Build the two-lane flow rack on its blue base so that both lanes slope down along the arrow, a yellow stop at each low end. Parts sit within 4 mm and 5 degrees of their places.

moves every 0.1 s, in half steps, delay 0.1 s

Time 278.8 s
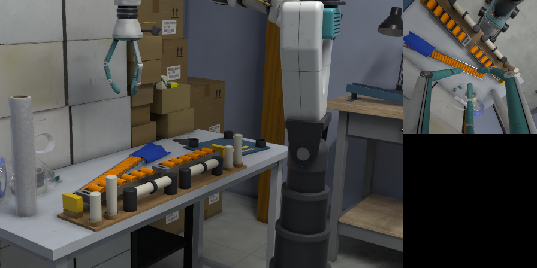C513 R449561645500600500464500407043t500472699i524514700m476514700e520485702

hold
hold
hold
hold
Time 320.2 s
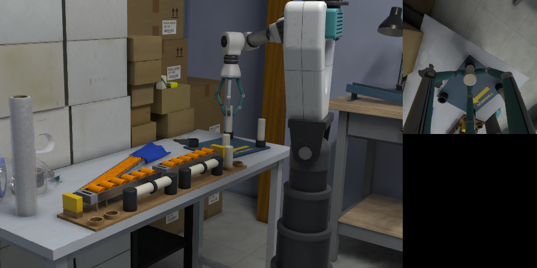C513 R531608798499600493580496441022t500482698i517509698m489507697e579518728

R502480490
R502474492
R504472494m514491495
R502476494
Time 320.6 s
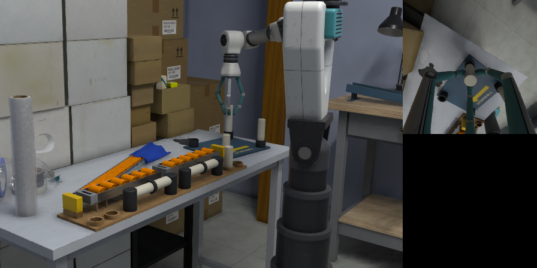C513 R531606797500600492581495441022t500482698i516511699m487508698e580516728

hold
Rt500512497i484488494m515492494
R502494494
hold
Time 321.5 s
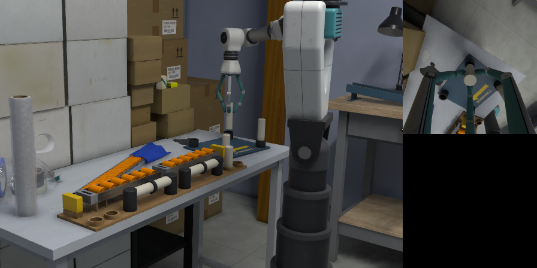C513 R531604797500600493581496441022t500482699i517510699m488508698e582515728

R500506488
R500514494
R500522496
R502526494
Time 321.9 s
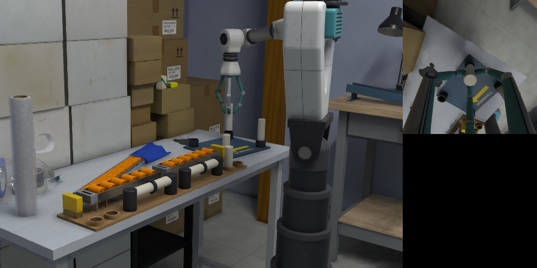C513 R531606796501600497581498441022t500482699i517510699m488508698e585514728

R502526494
R502532494
R502540496
R502536496500498498500t500513496i481490494m511493497
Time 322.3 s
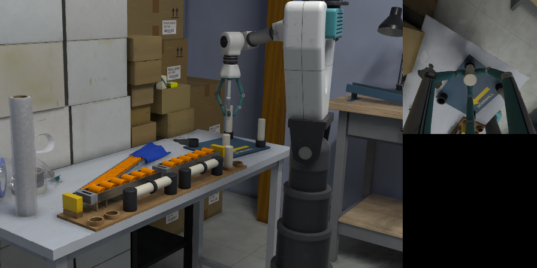C513 R531608796500600498580498441022t500482699i518509699m489507696e585516728

R502526494
hold
hold
R502496492
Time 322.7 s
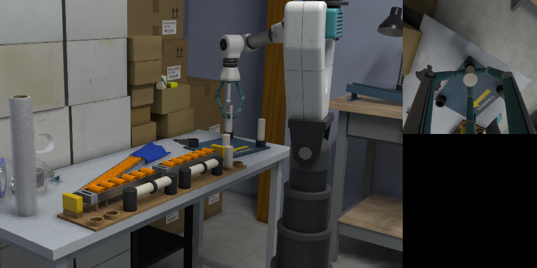C513 R531611797501600498581499441021t500481699i519509699m490507696e584517728

R502480492
R502472494
R502468494m513492495
R504472494i483487493
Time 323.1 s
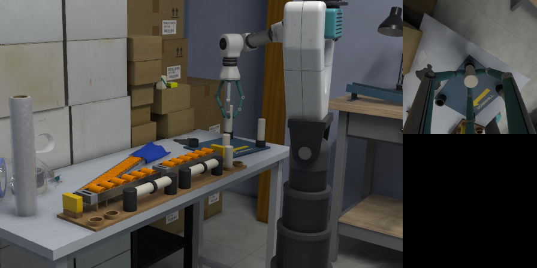C513 R531610796501600498581498441022t500482698i517511699m488507698e585516728

hold
hold
hold
hold
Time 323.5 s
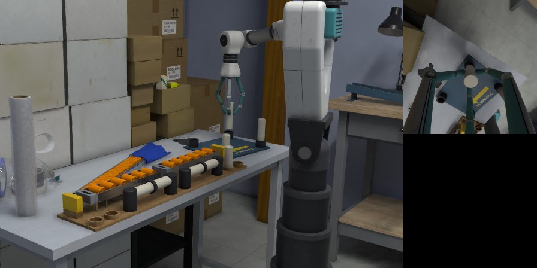C513 R531607796501600498581498441022t500482699i517510699m489507698e586515728

R500498492508500498500m515493494
R498502488514502498500
R498504488518502496500i484487493
R500502488516500498500
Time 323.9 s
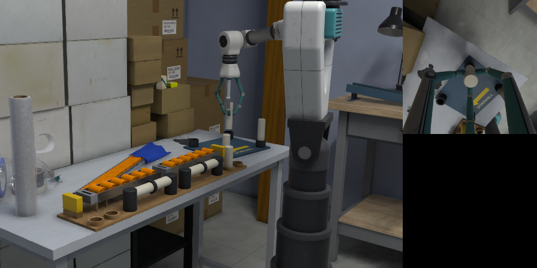C513 R531607796502600502581500441022t500482699i518510699m489507697e588514728

R500500490512500498500
R500498494
hold
R500496496
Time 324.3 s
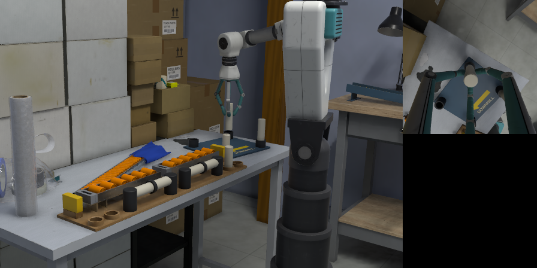C513 R531608795503600509580503441022t500482699i518510699m490507697e592513728

hold
hold
R502498494502500502500
R500502494504498502500
R502504494
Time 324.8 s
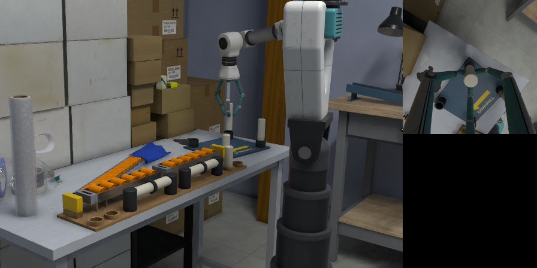C513 R530608795503600509581503441022t500482699i518510699m490507697e592513728

R502506496
R502508496
R502510496
R502512496
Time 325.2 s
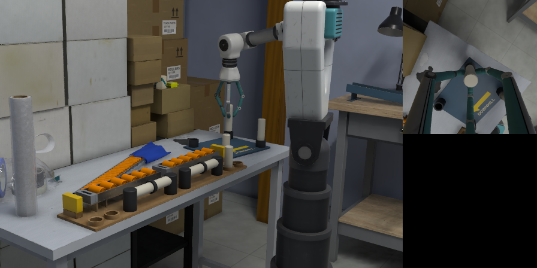C513 R530609795502599511581504441022t500482699i518510699m490507697e593514728

R500516496
R500520496
R500524496
R502524496t500512497i482487493
